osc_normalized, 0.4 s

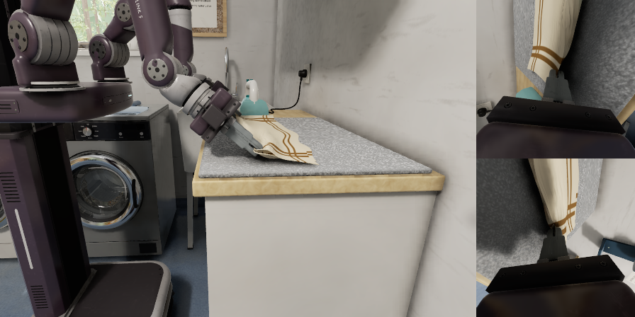R 515 -363 924, 76 -13 -63, 64 2 77, 2. L 508 61 925, 77 -10 -63, -64 -1 -77, 3. Camera 448 -874 1064, 7 95 -30, 100 -7 0

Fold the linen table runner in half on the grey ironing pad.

[-0.080, 0.001, -0.021, 0.026, -0.005, 0.021, 0.94, -0.082, 0.001, -0.022, 0.007, -0.001, 0.013, 0.93]
